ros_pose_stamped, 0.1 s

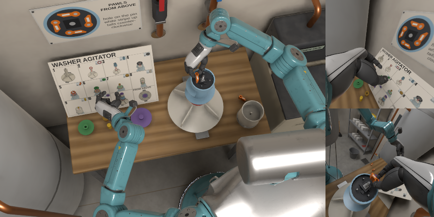R 504 -71 354, -21 0 -98, 1 100 0, 2, tips 15 34 125, 16 58 126, 6 44 70. L 609 237 321, 66 -48 -57, -58 -81 0, 18, tips 15 -24 124, 15 -70 126, 6 -43 74. Base. Camera 109 316 1541, 27 -17 -95, -52 -86 0
right_pose: {position: {x: 0.5041, y: -0.0710, z: 0.3542}, orientation: {x: -0.004, y: -0.995, z: 0.001, w: 0.103}}
right_gripper: {position: 0.0022}
right_thumb: {thumb_x: 0.0155, thumb_y: 0.0337, thumb_z: 0.1245}
right_index: {index_x: 0.0160, index_y: 0.0581, index_z: 0.1259}
right_middle: {middle_x: 0.0064, middle_y: 0.0435, middle_z: 0.0699}
left_pose: {position: {x: 0.6094, y: 0.2374, z: 0.3207}, orientation: {x: 0.845, y: -0.272, z: 0.439, w: 0.141}}
left_gripper: {position: 0.0175}
left_thumb: {thumb_x: 0.0152, thumb_y: -0.0241, thumb_z: 0.1243}
left_index: {index_x: 0.0150, index_y: -0.0699, index_z: 0.1258}
left_middle: {middle_x: 0.0063, middle_y: -0.0433, middle_z: 0.0739}
base: {forward: 0.0000, left: 0.0000, turn_left: 0.000}

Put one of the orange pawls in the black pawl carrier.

right_pose: {position: {x: 0.5046, y: -0.0701, z: 0.3452}, orientation: {x: -0.008, y: -0.995, z: 0.001, w: 0.103}}
right_gripper: {position: 0.0000}
right_thumb: {thumb_x: 0.0161, thumb_y: 0.0386, thumb_z: 0.1234}
right_index: {index_x: 0.0168, index_y: 0.0531, index_z: 0.1245}
right_middle: {middle_x: 0.0063, middle_y: 0.0435, middle_z: 0.0697}
left_pose: {position: {x: 0.6098, y: 0.2378, z: 0.3203}, orientation: {x: 0.845, y: -0.272, z: 0.439, w: 0.141}}
left_gripper: {position: 0.0178}
left_thumb: {thumb_x: 0.0145, thumb_y: -0.0234, thumb_z: 0.1244}
left_index: {index_x: 0.0148, index_y: -0.0695, index_z: 0.1258}
left_middle: {middle_x: 0.0061, middle_y: -0.0436, middle_z: 0.0736}
base: {forward: 0.0000, left: 0.0001, turn_left: 0.000}
